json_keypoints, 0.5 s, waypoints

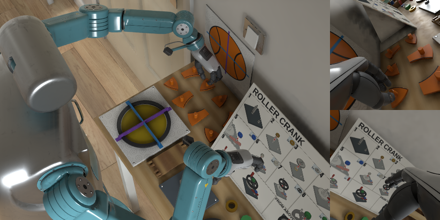R 476 -263 234, 0 0 -100, 100 0 0, 96, tips 15 -12 123, 21 106 124, 4 106 125. L 588 159 46, 0 0 -100, -52 86 0, 14, tips 15 -33 124, 21 -62 126, 4 -61 126. Camera 130 -782 1576, 16 49 -86, 93 -37 -4
{"right": {"points": [475.8, -263.1, 354.4, 417.9, -263.2, 234.3, 533.9, -263.2, 234.4], "thumb": [15.0, -12.0, 123.1], "index": [21.2, 105.6, 124.3], "middle": [4.0, 106.3, 125.3]}, "left": {"points": [588.5, 159.1, 166.3, 579.3, 173.8, 46.4, 596.8, 144.8, 46.3], "thumb": [14.6, -32.6, 124.1], "index": [21.2, -61.8, 125.8], "middle": [4.1, -61.3, 125.5]}}

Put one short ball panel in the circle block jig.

{"right": {"points": [475.9, -263.2, 354.3, 417.9, -263.2, 234.3, 533.9, -263.2, 234.3]}, "left": {"points": [588.0, 158.1, 147.1, 579.0, 172.9, 27.1, 596.5, 144.0, 27.0], "thumb": [14.6, -32.7, 124.1], "index": [21.2, -61.0, 125.8], "middle": [4.1, -61.1, 125.5]}}
